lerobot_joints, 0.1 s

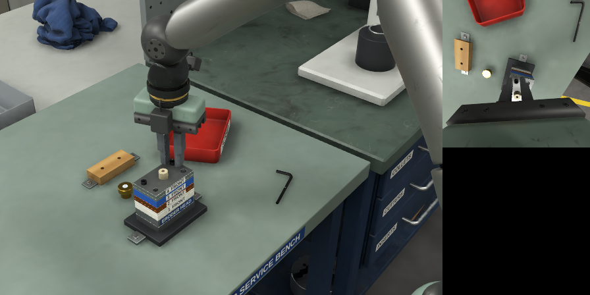R joints 30 40 38 95 -29 55 -92, 588 -25 110, 0 0 -100, -94 -35 0, 16. Torso joints 571. Camera -35 583 741, 53 -63 -58, -77 -64 0
{"j1.pos": 29.6, "j2.pos": 40.3, "j3.pos": 38.2, "j4.pos": 95.0, "j5.pos": -28.9, "j6.pos": 54.9, "j7.pos": -91.7, "grip.pos": 14, "t1.pos": 571.5}

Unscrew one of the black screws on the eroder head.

{"j1.pos": 25.2, "j2.pos": 38.6, "j3.pos": 31.8, "j4.pos": 94.7, "j5.pos": -24.0, "j6.pos": 54.0, "j7.pos": -66.3, "grip.pos": 14, "t1.pos": 570.8}
